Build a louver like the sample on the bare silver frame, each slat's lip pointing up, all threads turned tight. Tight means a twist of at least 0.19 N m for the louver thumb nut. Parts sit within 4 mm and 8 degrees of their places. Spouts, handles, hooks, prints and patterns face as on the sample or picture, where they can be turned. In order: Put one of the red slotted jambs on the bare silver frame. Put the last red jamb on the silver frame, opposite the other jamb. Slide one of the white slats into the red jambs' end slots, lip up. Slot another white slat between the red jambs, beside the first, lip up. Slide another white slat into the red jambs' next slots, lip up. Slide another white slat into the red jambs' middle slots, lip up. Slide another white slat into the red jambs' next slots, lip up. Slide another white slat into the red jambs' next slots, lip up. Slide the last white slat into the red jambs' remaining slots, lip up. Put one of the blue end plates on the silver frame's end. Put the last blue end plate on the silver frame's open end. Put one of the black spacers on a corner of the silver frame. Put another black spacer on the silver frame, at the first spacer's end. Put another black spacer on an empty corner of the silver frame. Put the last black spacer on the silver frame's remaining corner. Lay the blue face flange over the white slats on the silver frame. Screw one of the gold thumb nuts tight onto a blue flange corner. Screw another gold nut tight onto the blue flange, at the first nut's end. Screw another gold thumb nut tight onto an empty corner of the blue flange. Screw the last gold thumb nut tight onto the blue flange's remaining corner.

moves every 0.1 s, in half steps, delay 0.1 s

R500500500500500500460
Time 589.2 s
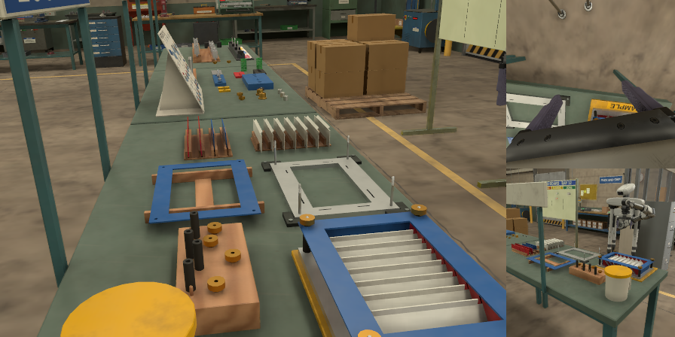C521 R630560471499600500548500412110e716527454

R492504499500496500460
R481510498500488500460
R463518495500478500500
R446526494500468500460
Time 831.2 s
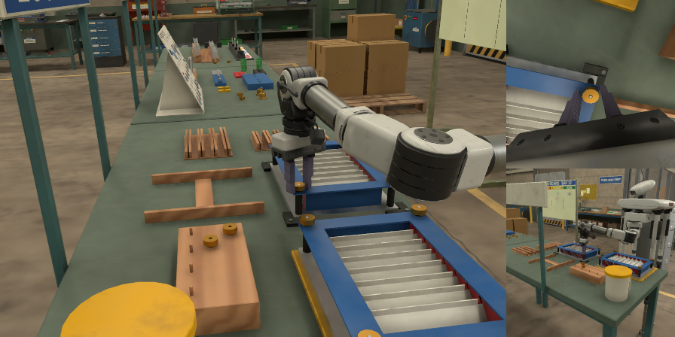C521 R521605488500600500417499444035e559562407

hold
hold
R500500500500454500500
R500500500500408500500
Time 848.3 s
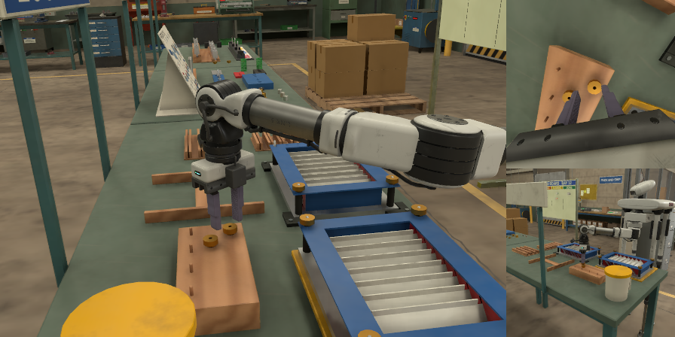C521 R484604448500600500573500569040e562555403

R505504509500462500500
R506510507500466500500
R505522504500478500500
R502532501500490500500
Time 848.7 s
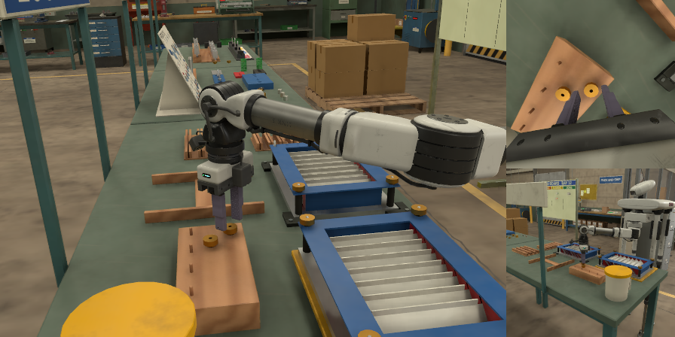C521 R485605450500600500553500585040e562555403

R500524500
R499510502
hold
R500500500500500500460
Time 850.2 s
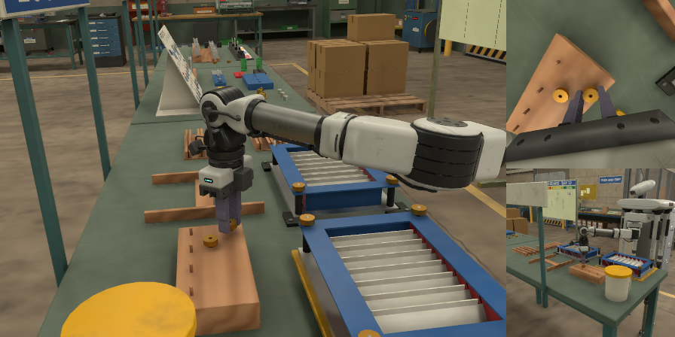C521 R485606450500600500551500586026e562556402

R540450563500502500500
R553476584
R560496593
R561502596501502498500
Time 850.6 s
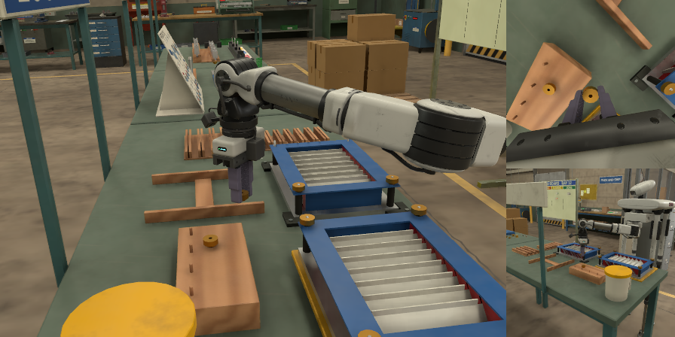C521 R492596461499600500552500586026e562550404

R563502597501504498500
R561502596
R560500598500502500500
R561502596500502500500
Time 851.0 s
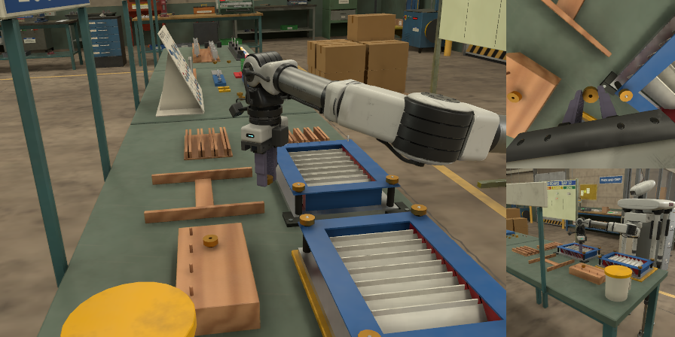C521 R505596481500600500553500585026e560549409

R561502596e480502546
R561502596500502500500
R561500596
R561500596500502500500
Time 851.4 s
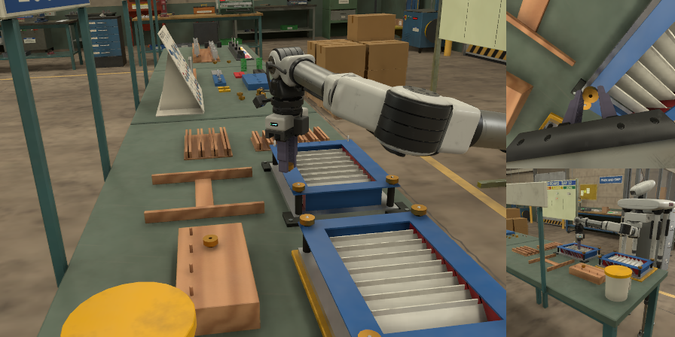C521 R517597500499600500554500584026e556548419

R560502593501502498500
R559502595501504498500
R561502596
R561502596502502501500
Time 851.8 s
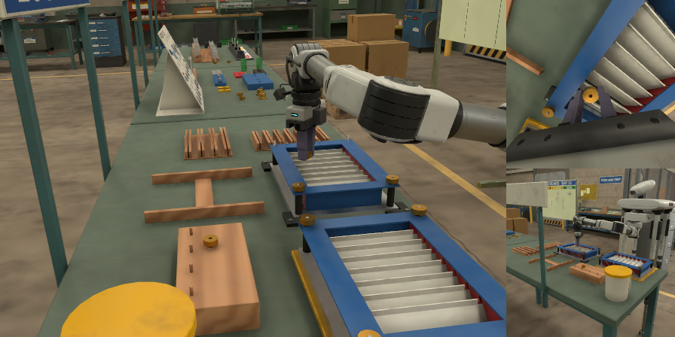C521 R530597520500600500556500583026e553547432

R561502596502502501500
R559500595
R561500596500502500500
R561502596500502500500
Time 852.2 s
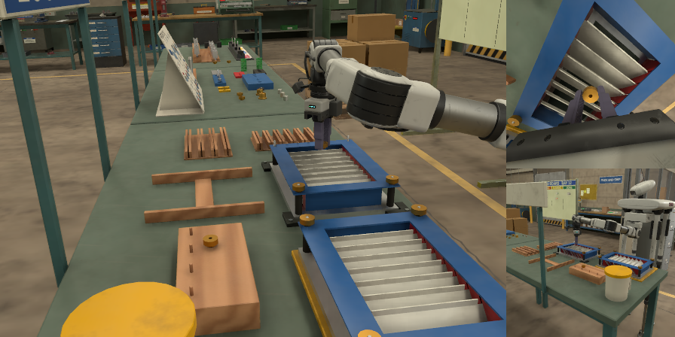C521 R542597539500600500557500582026e551546449

R561502596
R559502595500502500500
R558500593502504501500
R554500587
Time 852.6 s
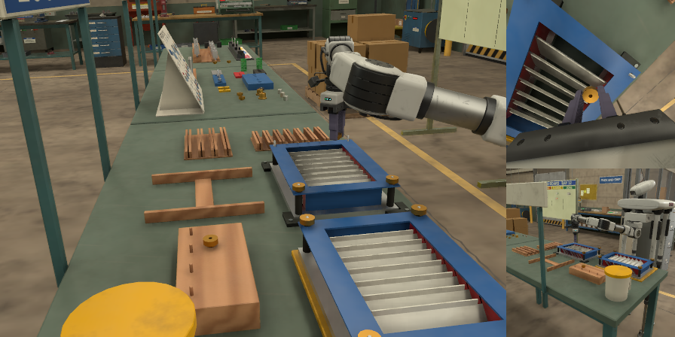C521 R555598559500600500558500582026e554546468

R541500566
R528502545
R514502523
R506500511
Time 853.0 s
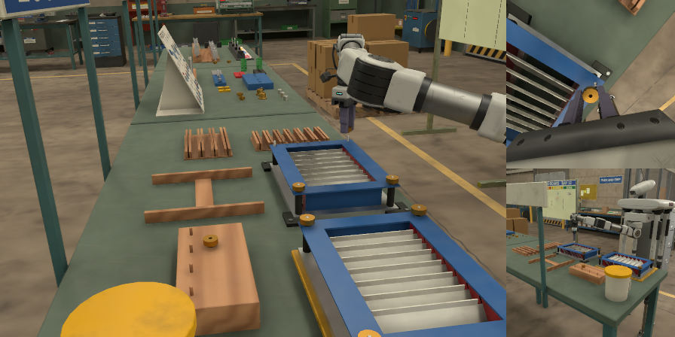C521 R564598573500600500559500581026e558546482

hold
hold
hold
R500510500
R500520500
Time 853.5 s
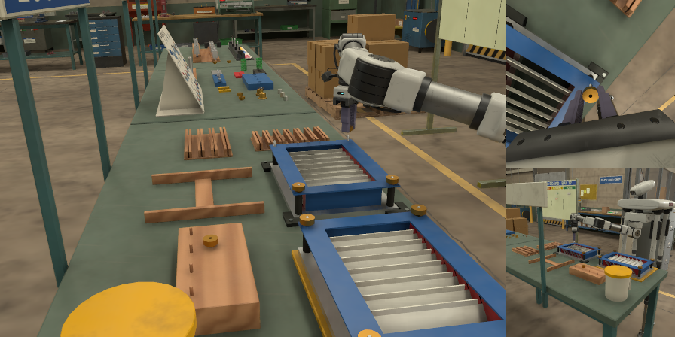C521 R564598574500600501559499581026e559546483

R500524500
R501522498
R501520498
R498520499
